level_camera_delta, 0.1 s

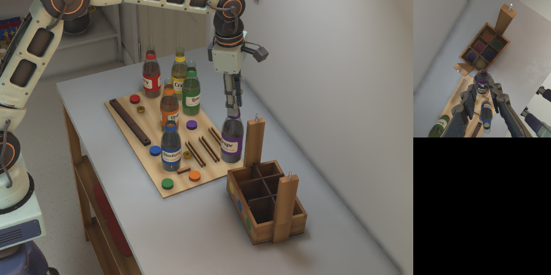R 94 984 1189, 11 99 -4, -30 0 -95, 28. Base. Camera 1309, 2 68 73, 100 -3 0

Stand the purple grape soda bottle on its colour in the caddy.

R542509478500503500472 B500500500
